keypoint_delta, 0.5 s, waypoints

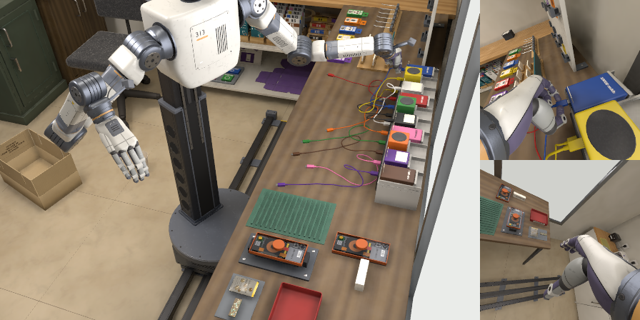R -343 865 983, 0 100 0, 67 0 -74, 96, tips 15 -12 123, 21 106 124, 4 106 125, -13 107 122, -28 104 102. L 595 1142 1800, 34 94 -6, -29 4 -96, 2, tips 16 -34 106, 18 -58 108, 7 -45 63, -11 -43 56, -22 -42 51. Base. Camera 1237, -4 66 75, 100 6 0

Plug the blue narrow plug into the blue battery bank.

R501500500499500499499500499 L504499501496501497493503489t505477486i506523483m500500500r501500500l501500500 B500500500
